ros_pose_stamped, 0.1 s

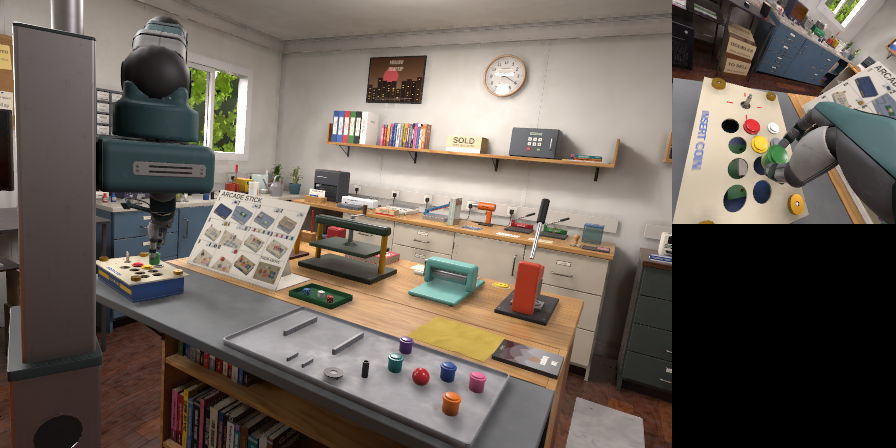R 172 464 116, -12 5 -99, 44 90 0, 16, tips 15 25 124, 15 67 125, 7 45 63. Base. Camera -138 -836 452, 58 80 -16, 82 -57 9
pose: {position: {x: 0.1724, y: 0.4642, z: 0.1155}, orientation: {x: -0.224, y: -0.973, z: -0.013, w: 0.062}}
gripper: {position: 0.0162}
thumb: {thumb_x: 0.0153, thumb_y: 0.0249, thumb_z: 0.1244}
index: {index_x: 0.0149, index_y: 0.0675, index_z: 0.1253}
middle: {middle_x: 0.0065, middle_y: 0.0448, middle_z: 0.0629}
base: {forward: 0.0000, left: 0.0000, turn_left: 0.000}

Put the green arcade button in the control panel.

pose: {position: {x: 0.1708, y: 0.4651, z: 0.1076}, orientation: {x: -0.220, y: -0.974, z: -0.013, w: 0.062}}
gripper: {position: 0.0009}
thumb: {thumb_x: 0.0155, thumb_y: 0.0358, thumb_z: 0.1223}
index: {index_x: 0.0167, index_y: 0.0571, index_z: 0.1234}
middle: {middle_x: 0.0065, middle_y: 0.0449, middle_z: 0.0629}
